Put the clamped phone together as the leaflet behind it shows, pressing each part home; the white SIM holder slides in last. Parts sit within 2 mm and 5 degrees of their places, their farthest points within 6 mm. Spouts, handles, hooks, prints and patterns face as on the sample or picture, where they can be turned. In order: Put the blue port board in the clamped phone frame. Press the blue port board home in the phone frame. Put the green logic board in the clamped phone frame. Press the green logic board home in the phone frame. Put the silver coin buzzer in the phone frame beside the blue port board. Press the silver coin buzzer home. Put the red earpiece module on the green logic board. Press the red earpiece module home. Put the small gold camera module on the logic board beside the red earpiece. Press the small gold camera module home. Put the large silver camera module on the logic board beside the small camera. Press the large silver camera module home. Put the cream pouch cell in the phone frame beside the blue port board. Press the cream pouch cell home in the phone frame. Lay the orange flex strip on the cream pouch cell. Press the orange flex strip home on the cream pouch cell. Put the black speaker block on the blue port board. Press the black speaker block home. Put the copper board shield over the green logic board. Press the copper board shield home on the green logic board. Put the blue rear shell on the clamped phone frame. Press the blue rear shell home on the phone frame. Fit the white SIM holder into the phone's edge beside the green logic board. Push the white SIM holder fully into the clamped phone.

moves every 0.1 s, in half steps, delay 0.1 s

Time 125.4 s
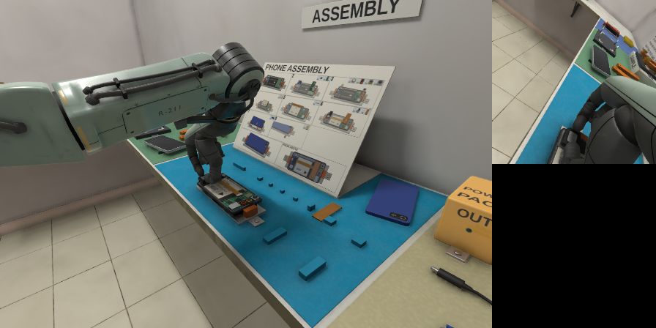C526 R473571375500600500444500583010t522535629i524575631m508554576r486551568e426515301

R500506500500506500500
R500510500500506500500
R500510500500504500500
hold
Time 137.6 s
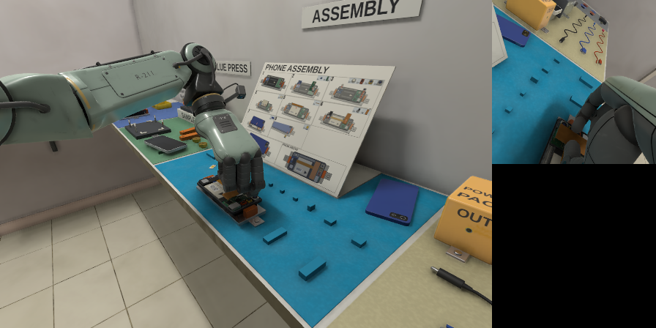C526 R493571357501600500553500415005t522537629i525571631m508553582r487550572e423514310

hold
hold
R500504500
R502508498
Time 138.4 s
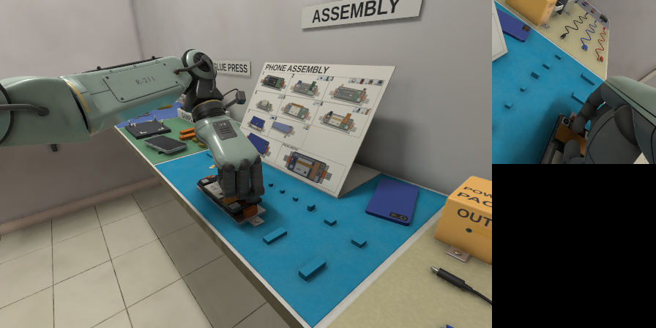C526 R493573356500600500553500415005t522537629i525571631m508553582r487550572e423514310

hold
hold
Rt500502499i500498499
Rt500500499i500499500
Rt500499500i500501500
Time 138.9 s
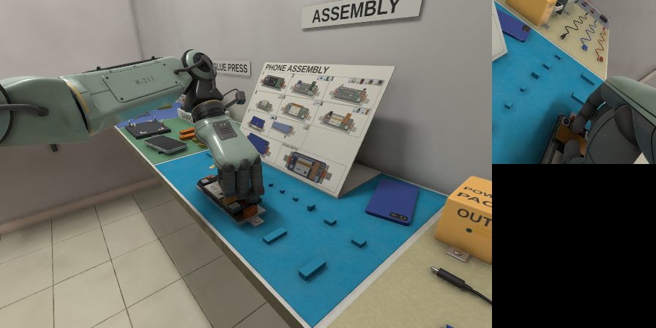C526 R493573356500600500553500415006t522537629i524571630m508553582r487550572e423514310

hold
Rt500498500i500502500
Ri500503500
Rt500496500i499504500
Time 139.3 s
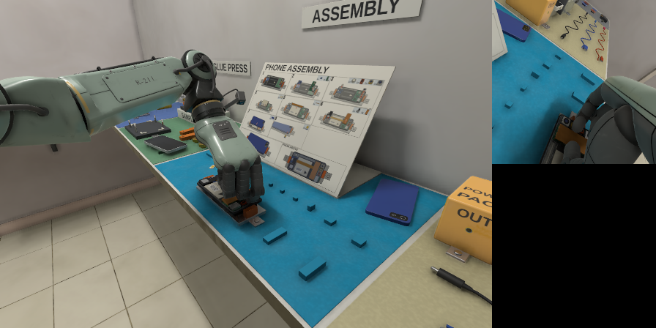C526 R493573356500600500553500415008t522535628i525572630m508553582r487550572e423514310

Rt500498500i499504501
R500498500t500501500i499504501
R500496500
R500492500
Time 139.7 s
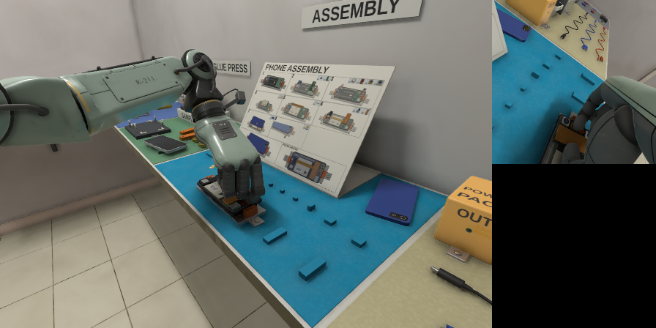C526 R493573356500600500553500415011t522535628i524576630m508553582r487550572e423514310

R498488502m500500503r500499503
R498490502500498500500m500500505r500499505
Rt500501500m500500506r500499505
Rr500500504
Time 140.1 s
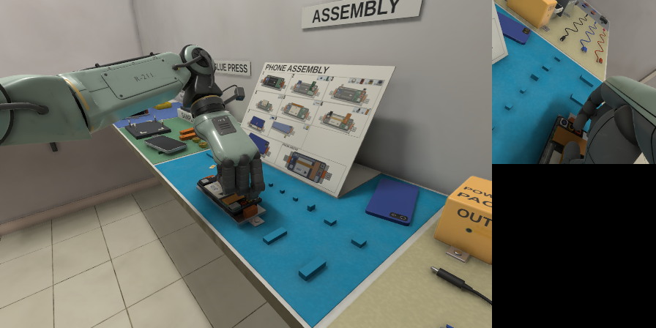C526 R493571357500600500554500416010t522535628i524577631m508553587r487549577e423514310

Rm500500503
hold
Rt500503500i500496500r500500501
R498500498t500504500i500495500
R493500495i501495500
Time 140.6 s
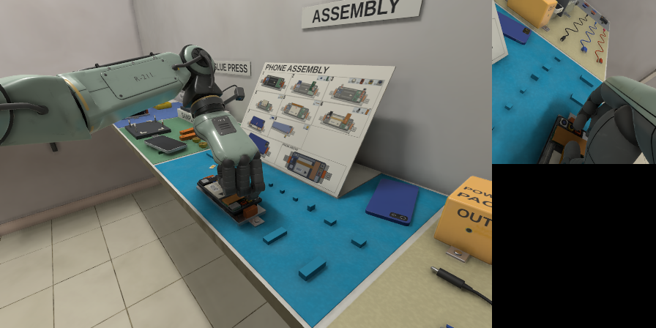C526 R493571357500600500554500416007t522537629i524575631m508552589r487549580e423514310

R488500490t500502500i501495500
R485500487t500502500
R481500486t500502500i500498500
R481500486t500503500
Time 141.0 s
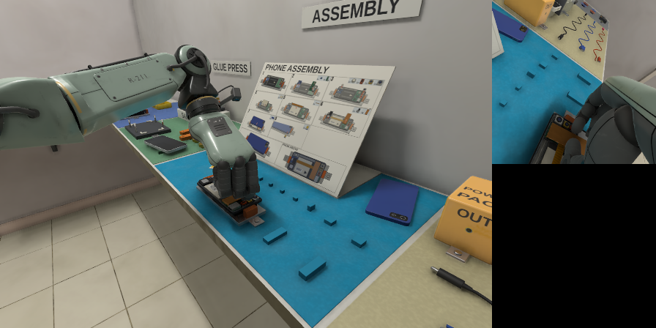C526 R490571354500600500554500416001t522541629i525569631m508552589r487549580e420515306

R483500489t500500499i500498499
R488502492t500502498i500496498m500500498r500500498
R492504493t500502500i500501500m499500500r500499500
R497504496t500502500i500499500r500500499
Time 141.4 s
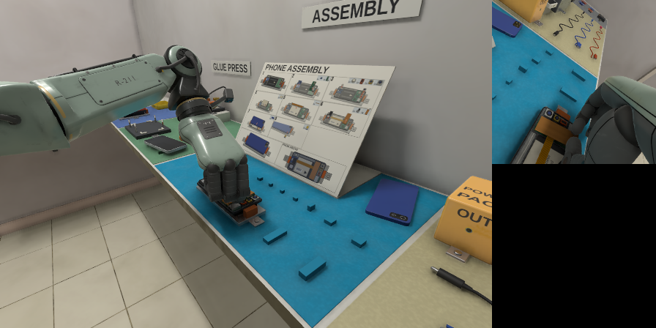C526 R487571352500600500554500416000t522543627i525567630m508553588r487549579e418516304

R500506500t500501501i500502501m500500501r500500501
R500506500
R500506500
R500506500500504500500
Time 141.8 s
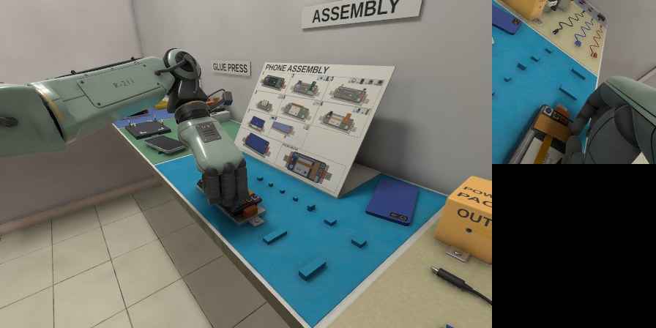C526 R487572352500600500554500416000t522544628i525568630m508552589r487548580e418516304

R498504502500508500500i499501501
R498504502500510500500
R496506503500510500500
R496504501t500500501
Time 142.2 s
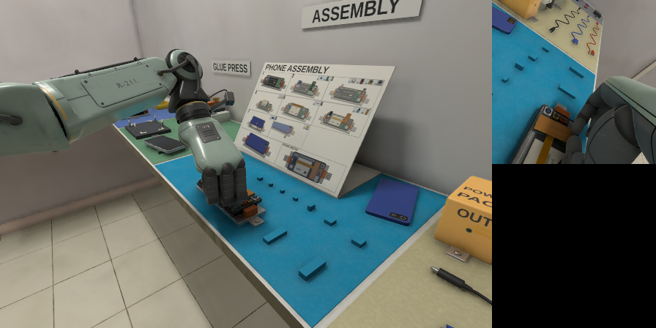C526 R487572352501600500549500413000t522544628i525568630m508552589r487548580e420515306

R498500500500502502500i499501502
R500496500
R502492502
R509492506
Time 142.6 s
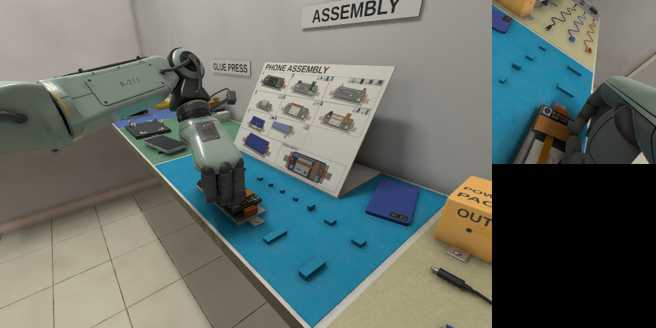C526 R486572352500600500547500412000t522544629i524569632m508552589r487548580e420515306

R519494514i500500499
R522496516
R517498513
R510500508
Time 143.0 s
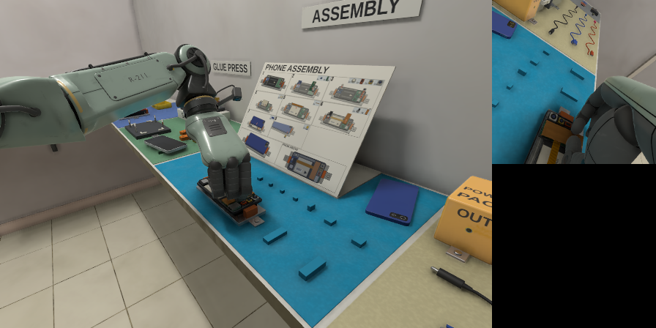C526 R490571355500600500547500412000t522544629i524569631m508553589r487548580e423514310

hold
hold
hold
R500500498t500496500i500503500
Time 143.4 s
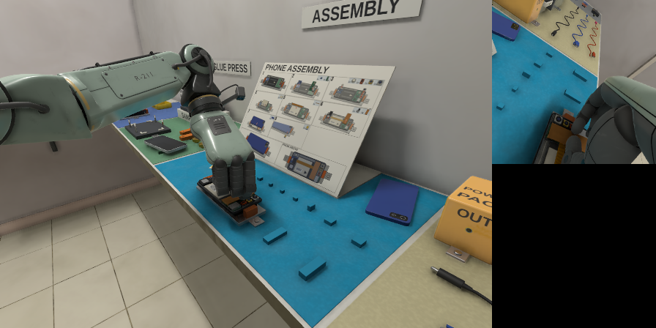C526 R491571356500600500547500412000t522544629i524569631m508553589r487548580e423514310

R497500496500498500500t500493500i499507500
R494500493500494500500t500492500i499508500
R490500490500492500500i499505500
R487500486500492500500
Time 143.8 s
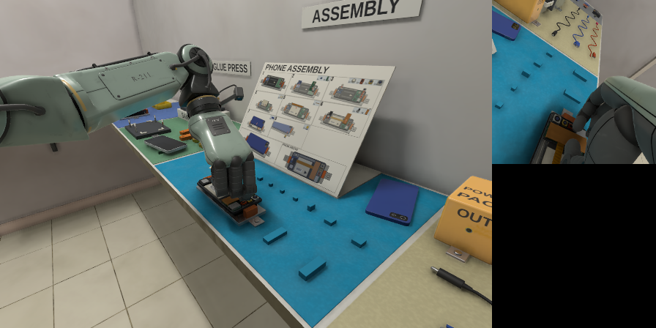C526 R490571355500600500550500413008t522537629i524576631m508553589r487548580e421515308

R487502484498490500500
R489506488498490500500
R492510493500494500500
R495510497
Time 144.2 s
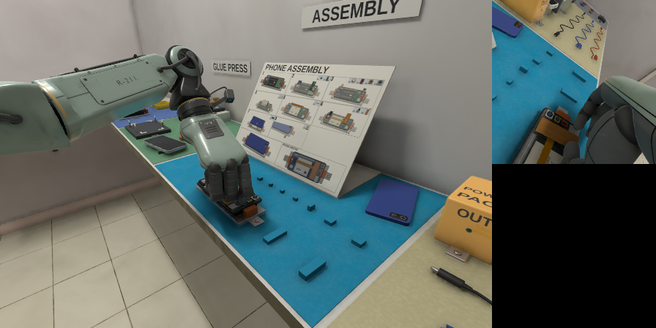C526 R487571352500600500556500417010t522536629i523577631m508553589r487548580e418516304

R498508498
R498504502
R497502505
R495500507
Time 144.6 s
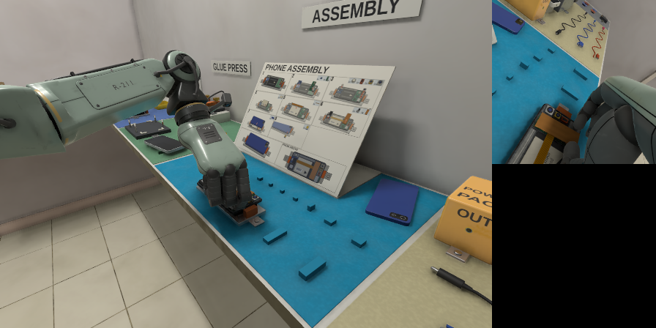C526 R487573352500600500556500417010t522536629i523577631m508553589r487548580e418516304

hold
R500500500
R502500498
R502494498
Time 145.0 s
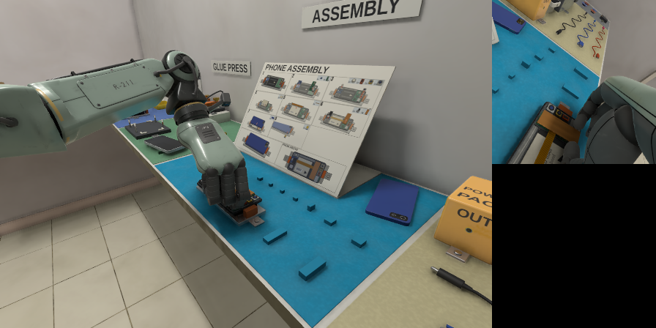C526 R486573353500600500556500417010t522536629i523577631m508553589r487548580e418516304

R504488501
R512488510
R522492516
R522496516
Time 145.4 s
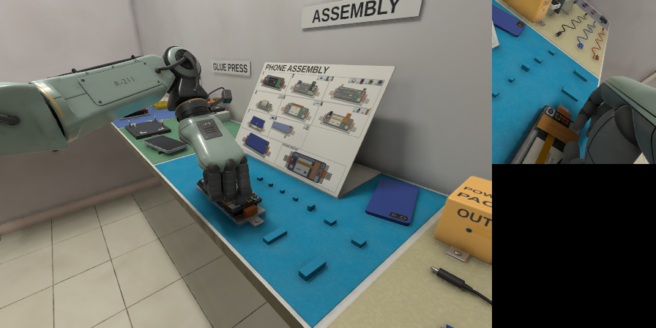C526 R488571354500600500556500417010t522536629i523577631m508553589r487548580e420515306

R515500511
R505500505
hold
hold
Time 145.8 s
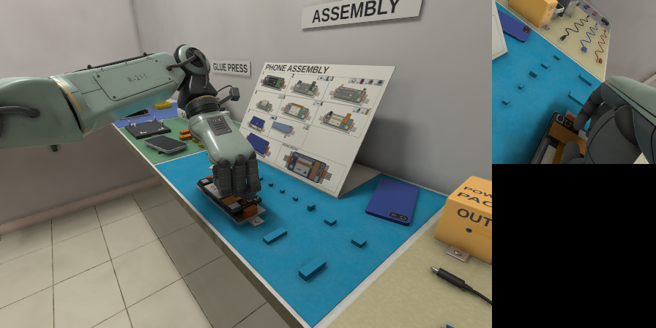C526 R491571356500600500556500417010t522536629i523577631m508553589r487548580e422515308

R500500500
Rt500502499i500498500
Rt500506499i501495500
R500502500t500505500
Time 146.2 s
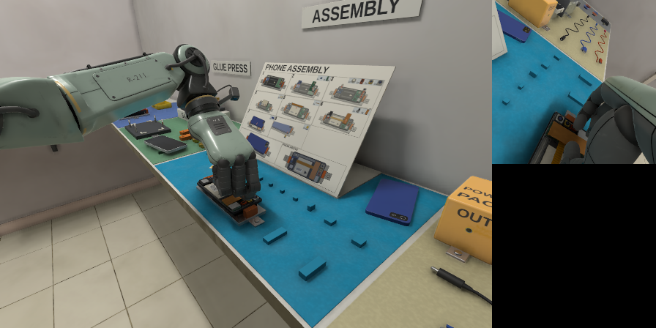C526 R491571356500600500556500417007t522538628i524575631m508552589r487548580e422515308

R500504500i501495500
R500506500i500495500
Ri500495500
R500504500t500503500i501495500
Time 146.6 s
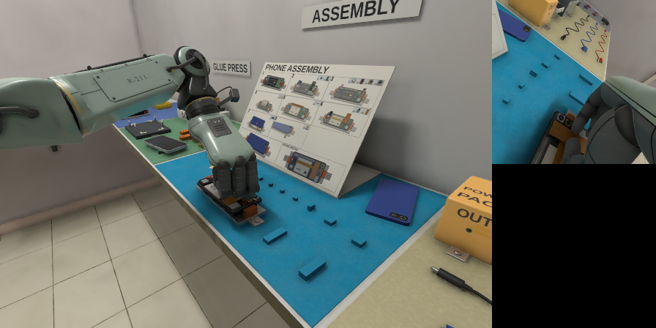C526 R491571356500600500556500417000t522541629i524569631m508552589r487548580e422515308

R500508498t500504500i501495500
R502514498t500505500i501495500
R502520500t500505500i500497500
R502526500t500504500
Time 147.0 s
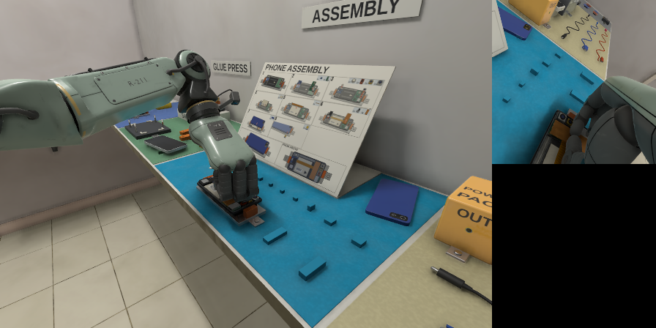C526 R491573355501600500556500417000t522546629i525563630m508552589r487548580e422515308

R502532500t500504500
R502538500
R502538500
R502536500
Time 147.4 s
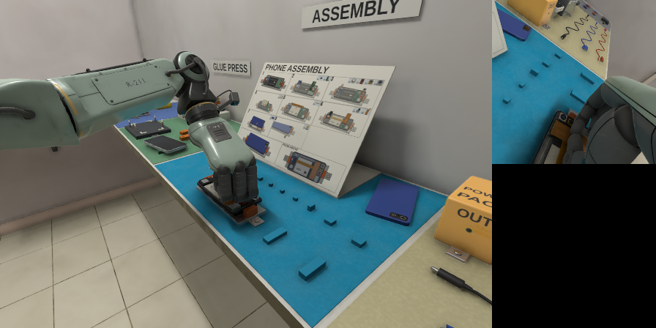C526 R491573356502600501555499417000t522547627i525563628m508552589r487548580e422514308

R500524500499498504500
R500512502
R498502502t500503501
R498494500t501499500i500501501
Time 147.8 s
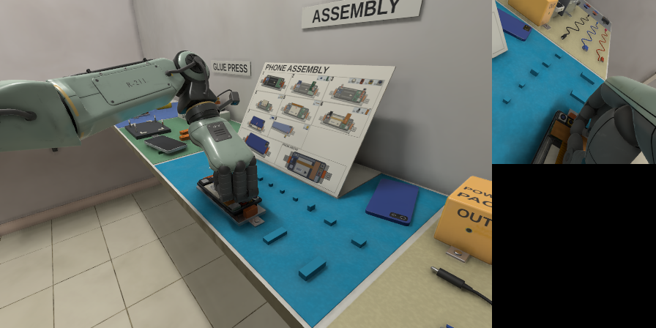C526 R491573356501600500556500417000t522548629i525564630m508552589r487548580e421515308

R498494500t501502498i501497499m500500499r500500498
Rt501505497i501494497m500500496r500500496
Rt501506497i501494497
Rm500500496r500500496
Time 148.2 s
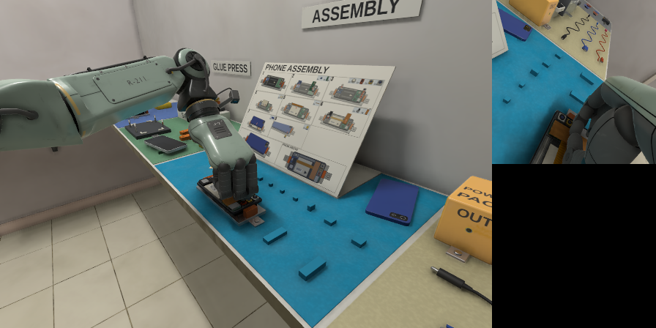C526 R491572356500600500556500417000t522548628i526562630m508553586r487548576e421515308

R500498500m500500496r500500497
R500486500m500500496r500500497
R500476500m500500496r500501497
R500470500t500502500i500499500m500500496r500501497
